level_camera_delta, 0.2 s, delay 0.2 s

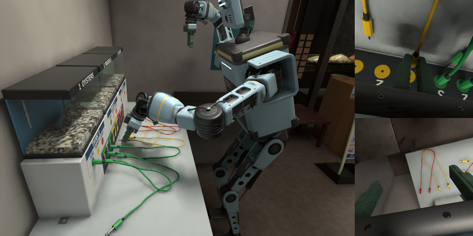R 83 144 1387, 0 100 0, 7 0 -100, 110. L -223 498 832, -49 87 -5, 8 -1 -100, 11. Base. Camera 545, 1 42 91, 100 -3 0

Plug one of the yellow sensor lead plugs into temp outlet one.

R500500500 L482492499500500500489 B500500500
